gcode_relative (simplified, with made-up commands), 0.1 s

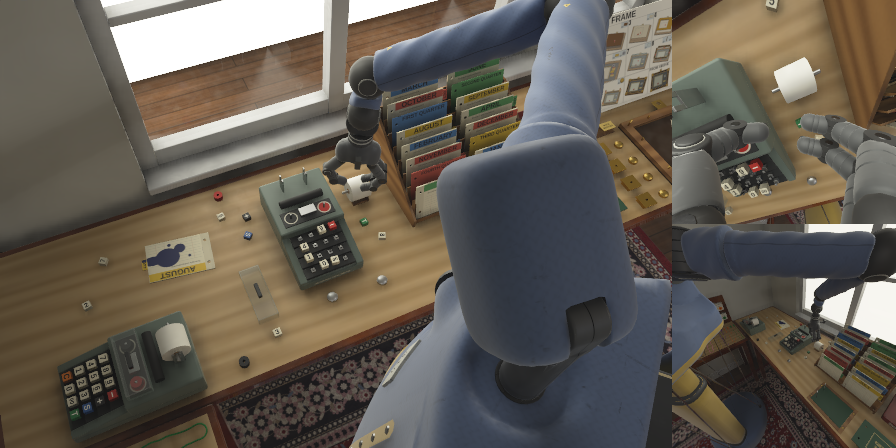R 466 -659 125, 2 2 -100, -92 -39 -3, 35, tips 0 -29 158, 15 28 160, -15 27 160. Base. Camera 140 209 1357, 21 -50 -84, -90 -44 3

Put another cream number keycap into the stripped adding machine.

G91 G1 X14.1 Y-25.0 Z-6.3 A-0.1 B0.4 C-2.8 S35.1
